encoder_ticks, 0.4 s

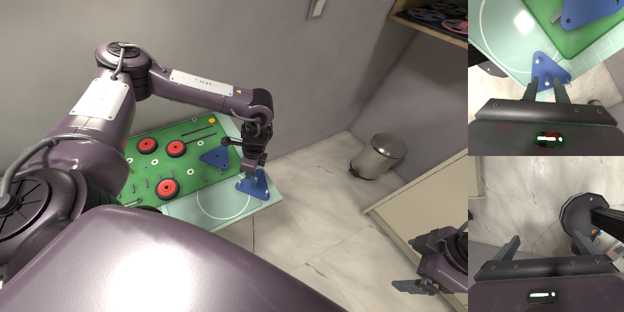R joints 128 68 -136 128 -74 4 69, 365 -292 971, 0 1 -100, -97 25 1, 110. L joints 91 40 -108 105 -73 -4 74, 445 157 897, 0 0 -100, 98 17 0, 32. Torso joints 768. Base. Head 30 54. Camera 119 34 1470, 51 30 -81, 50 -87 0
3501,2822,502,3503,1211,2098,2837,110,3081,2499,821,3240,1221,2001,2895,32,768,0,0,2048,2390,2663

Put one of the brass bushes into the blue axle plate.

3502,2822,503,3502,1209,2100,2837,110,3122,2710,781,3361,1219,1986,2798,32,767,0,0,2048,2389,2662
